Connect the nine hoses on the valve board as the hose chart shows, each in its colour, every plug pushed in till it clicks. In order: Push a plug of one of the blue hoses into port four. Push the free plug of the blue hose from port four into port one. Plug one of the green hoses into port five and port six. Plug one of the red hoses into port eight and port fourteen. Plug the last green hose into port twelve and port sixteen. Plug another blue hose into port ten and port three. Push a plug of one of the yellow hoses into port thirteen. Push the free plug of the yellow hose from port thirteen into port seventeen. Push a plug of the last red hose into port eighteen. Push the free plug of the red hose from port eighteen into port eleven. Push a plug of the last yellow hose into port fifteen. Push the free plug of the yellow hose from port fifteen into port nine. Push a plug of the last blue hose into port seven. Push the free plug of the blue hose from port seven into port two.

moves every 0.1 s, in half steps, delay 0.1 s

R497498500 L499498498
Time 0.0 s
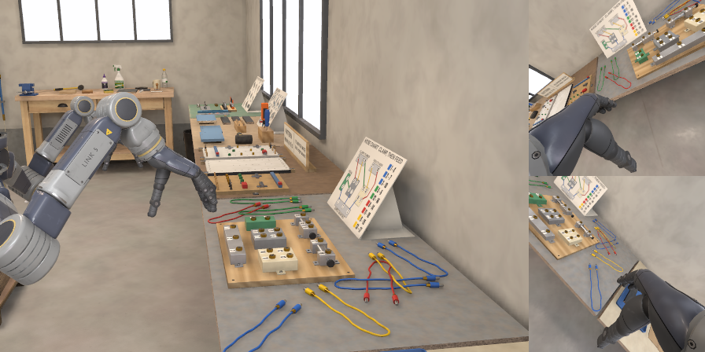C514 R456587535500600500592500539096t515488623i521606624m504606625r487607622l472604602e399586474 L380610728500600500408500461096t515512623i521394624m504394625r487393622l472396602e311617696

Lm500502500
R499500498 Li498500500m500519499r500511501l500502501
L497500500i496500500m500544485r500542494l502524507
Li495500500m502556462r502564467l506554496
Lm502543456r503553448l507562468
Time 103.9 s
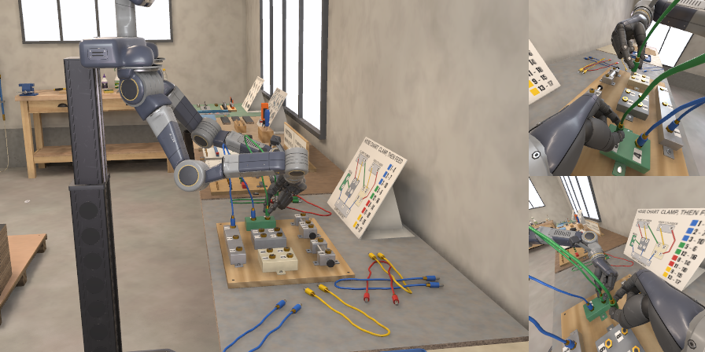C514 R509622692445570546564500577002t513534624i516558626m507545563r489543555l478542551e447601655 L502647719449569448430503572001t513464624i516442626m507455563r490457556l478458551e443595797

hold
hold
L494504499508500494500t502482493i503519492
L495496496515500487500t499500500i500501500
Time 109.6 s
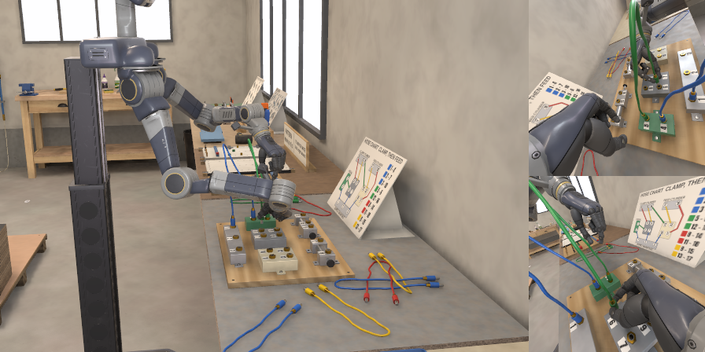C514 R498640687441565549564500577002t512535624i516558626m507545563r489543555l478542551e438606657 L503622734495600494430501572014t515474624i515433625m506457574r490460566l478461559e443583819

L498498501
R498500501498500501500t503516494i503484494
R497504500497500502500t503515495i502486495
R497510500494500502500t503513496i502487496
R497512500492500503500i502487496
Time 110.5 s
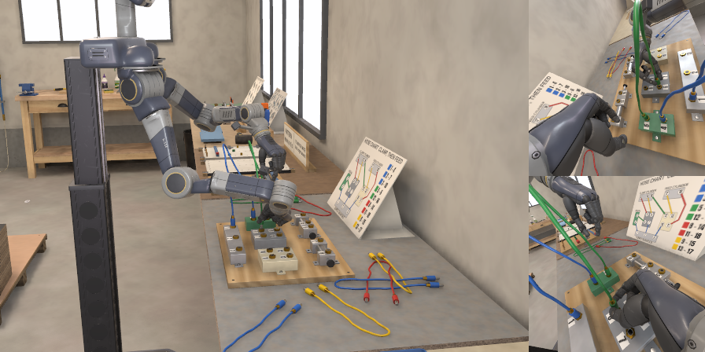C514 R497644687439566545564507577003t512534624i516559626m507545563r489543555l478542551e438606657 L503622734495600494430501572014t515474624i515433625m506457574r490460566l478461559e443583819

R497510500i502489497
R497508500
R497508500i502488496
Rt502513496i502486495
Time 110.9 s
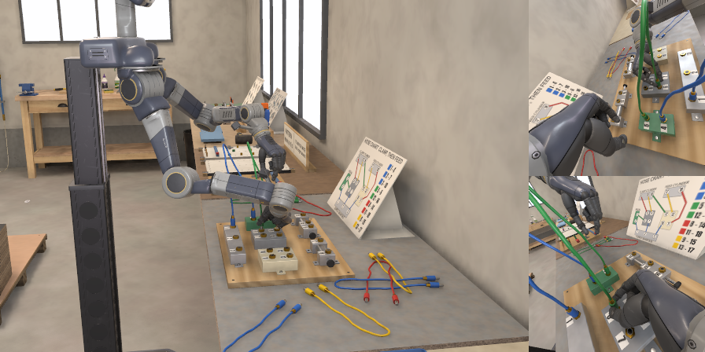C514 R497646687440566545564506577003t513534624i516559627m507545563r489543555l478542551e438606657 L503622734495600494430501572014t515474624i515433625m506457574r490460566l478461559e443583819

Rt502515495i502484494
Rt502518494i502483494
Rt502519493i502481493
R494504499t503526490i504475489r500500501
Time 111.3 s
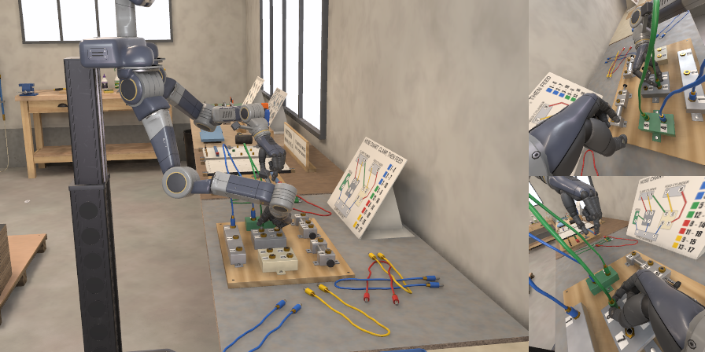C514 R498646687440566545564506577002t513534624i517558626m507545563r489543555l478542551e439606657 L503622734495600494430501572014t515474624i515433625m506457574r490460566l478461559e443583819

Rt505533484i506467482
Rt505534483i507466481
R496508498i507466481
R498514497
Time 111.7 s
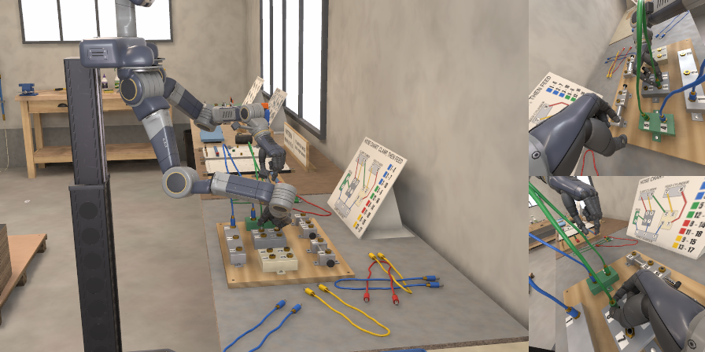C514 R497646687440566545564506577001t513535624i516558626m507545563r489543556l478542551e438606657 L503622734495600494430501572014t515474624i515433625m506457574r490460566l478461559e443583819

R498518497
R496516498
R496516498
Rt506532484i506464480r500500499
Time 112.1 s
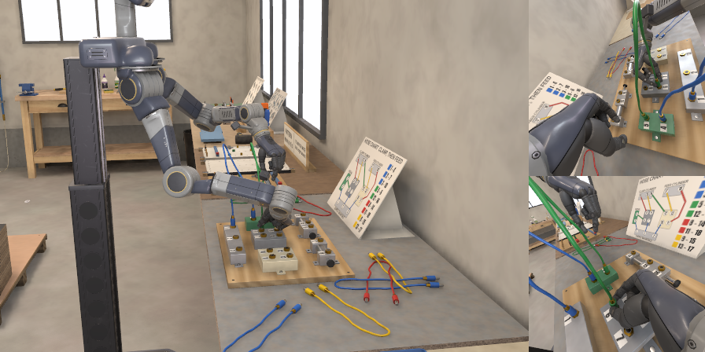C514 R498647687440566545564506577001t513536624i517558626m507545563r489543556l478542551e439605656 L503622735495600494430501572014t515474624i515433625m506457574r490460566l478461559e443583819

hold
hold
hold
hold
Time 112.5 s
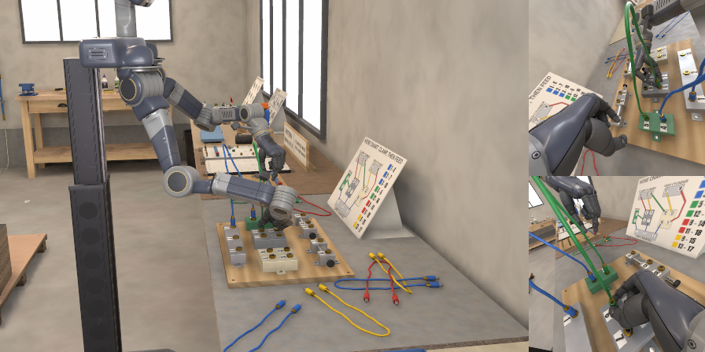C514 R498648687440566545564506577001t514535624i517558626m507545563r490543556l478542551e440605656 L503622735495600494430501572014t515474624i515433625m506457574r490460566l478461559e443583819

R493504500492500493500t503524490i503474488
R494496502487500485500t501507498i501492498
R492494503483500480500t501499500i500501500
R491492504481500474500t501498500i499502500
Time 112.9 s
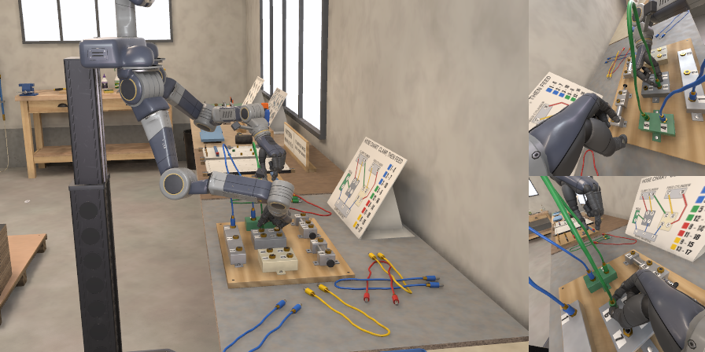C514 R498647687445573541564506576002t514535624i518559626m507545563r490543556l478542551e437607657 L503622734495600494430501572014t515474624i515433625m506457574r490460566l478461559e443583819

R489484505476498468500t501497500i499503500
R490474507473498463500t501497500i500503500
R490472507472500461500i500502499
R490478507470500460500t500499500i499502499m500499503r500499502l500499501
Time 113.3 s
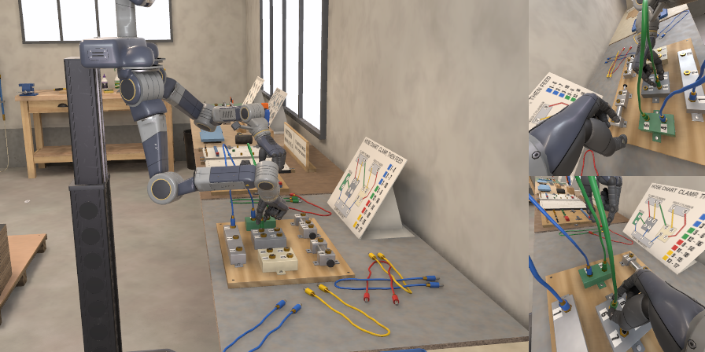C514 R497644687465590525565504576008t514531624i517562626m507545563r490543556l478542551e427611662 L503622734495600495430501572014t515474624i515433625m506457574r490460566l478461559e443583819

R490488507470500460500i499501499m500499507r501497503l501497503
R490494507473500463500t500503501i499495500m500499511r500498510l501498509
R494498505483500477500i499495500
R497498500494500492500t501504500i500495500
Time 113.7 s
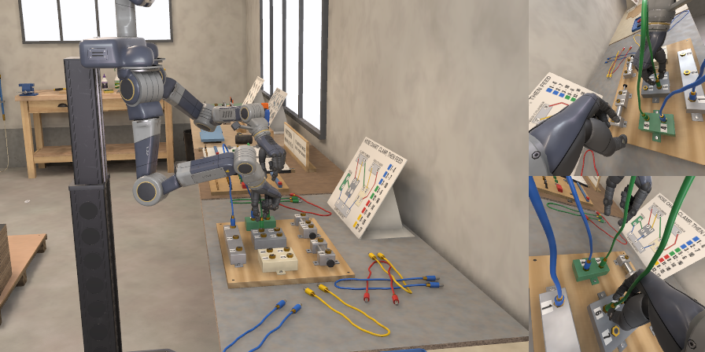C514 R496642688491599507566501575007t514531624i516563626m507543569r490540560l479539554e414615670 L503622734495600494430501572014t515474624i515433625m506457574r490460566l478461559e443583819

R499500498t500506500i500494500r500500502
Rt500506500i500494500
Ri501494500
Rt501503498i501495498
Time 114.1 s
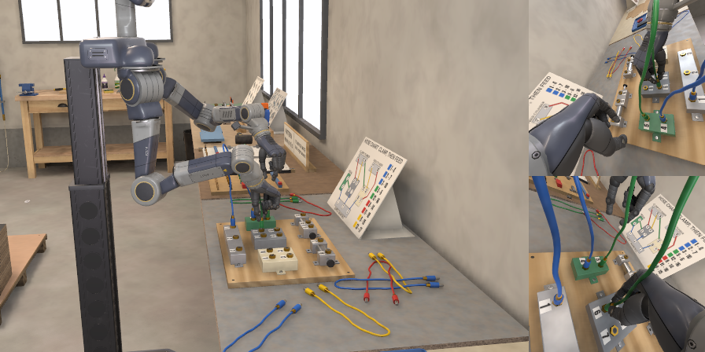C514 R496642688494600504566501575000t515536625i516557627m507544574r490540566l479539560e412615672 L503622734495600494430501572014t515474624i515433625m506457574r490460566l478461559e443583819

Rt501507497i502491496m500500498r500500498l500500498
Rt501512495i502487494m500500497r500500497
Rt501515496i502485495l501500497
Rm500500497r500500497
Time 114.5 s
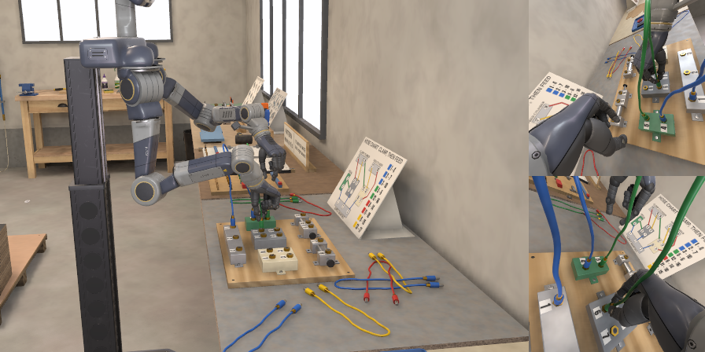C514 R496642688494600504566501575000t515536624i516555625m507544572r490540564l478539558e412615672 L503622734495600494430501572014t515474624i515433625m506457574r490460566l478461559e443583819

R499506498m500500497r500500497l501501497
R498514497m500500497
R498520497m500500497r500500497l500500498
R498528497m500500497l500500498
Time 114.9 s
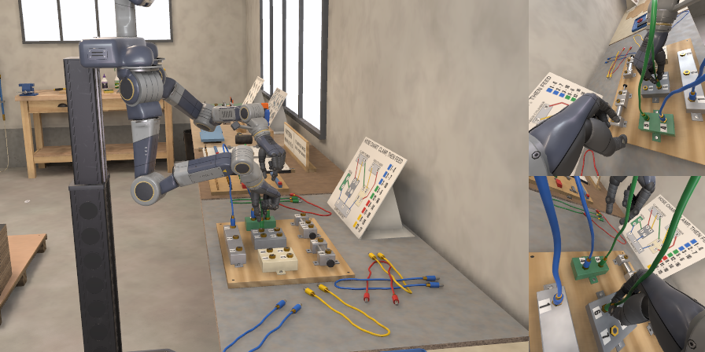C514 R497642688495600504566500575000t515537625i516555626m507544569r490540561l479540555e412615672 L503622735495600494430501572014t515474624i515433625m506457574r490460566l478461559e443583819

R496532495m500500497r500501497l500500498
R495536494
R495540494t501509497i502490497m500501498l500501498
R495542494
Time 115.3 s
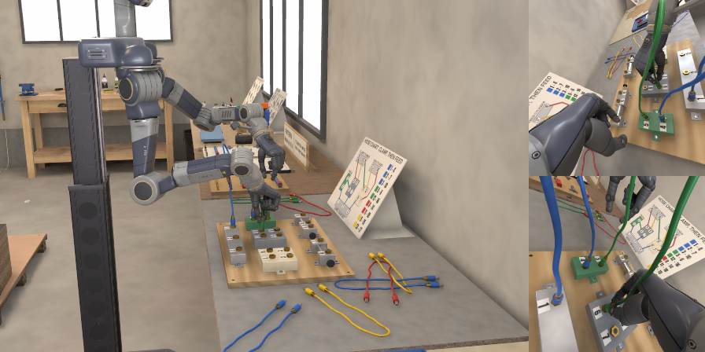C514 R497643688496600505566499575000t515536625i516555626m507544565r490541558l479540553e412615672 L503622735495600494430501572014t515474624i515433625m506457574r490460566l478461559e443583819

Rm500500501r500501501l500500501
hold
hold
hold
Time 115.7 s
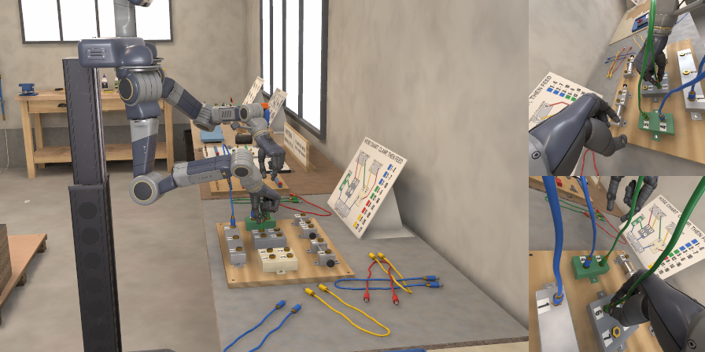C514 R497644688496600505566499575000t516536625i517554626m507544566r490542559l478541553e412615672 L503622735495600494430501572014t515474624i515433625m506457574r490460566l478461559e443583819

hold
R496514495t500505499i500495499
R499496498t500499500i500499500
R500492500t500498500i500501500
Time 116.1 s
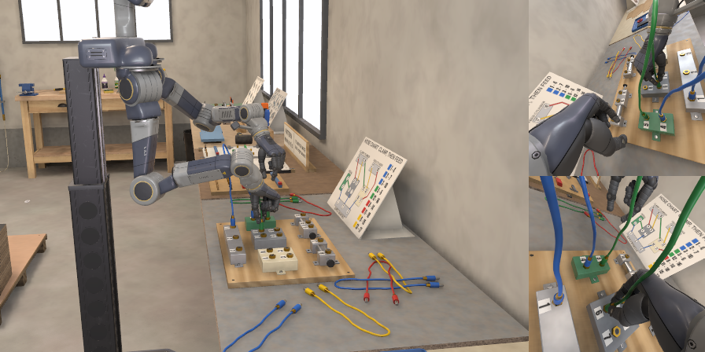C514 R497644688495600504566500575000t516535625i516555627m507544566r490542559l478540554e412615672 L503622735495600494430501572014t515474624i515433625m506457574r490460566l478461559e443583819

R500488497t500497500i500502500
R507478492t500497500i500504500
R512468486t500493500i499514500m500500502r500499502l500500501
R515454477i498515498m500499505r500500503l500500502
